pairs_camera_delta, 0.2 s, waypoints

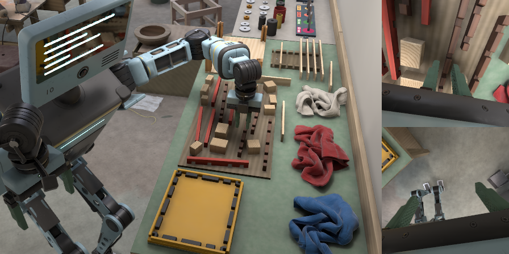R -304 164 853, 1 78 62, -60 50 -62, 110. L 178 -10 1391, 1 79 62, 97 15 -20, 24. Base. Camera 930, -1 -78 -62

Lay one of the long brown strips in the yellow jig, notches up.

R: position x=+0 y=+0 z=+0 | L: position x=+9 y=+8 z=-5 rotation rx=+0.1 ry=-0.2 rz=-0.1 | base forward=+0 left=+0 turn_left=+0.0
